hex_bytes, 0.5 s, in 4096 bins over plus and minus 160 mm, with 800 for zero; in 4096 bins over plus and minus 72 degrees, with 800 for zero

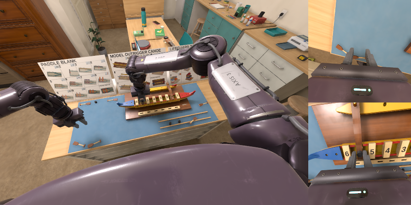R -81 578 396, 0 100 0, 98 0 19, 19. L -412 557 212, 0 100 0, 90 0 43, 34. Base. Camera 684, 0 84 54, 100 0 0

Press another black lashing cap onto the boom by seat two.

793865789800800800B117FF7FF800800800800B0B800800800
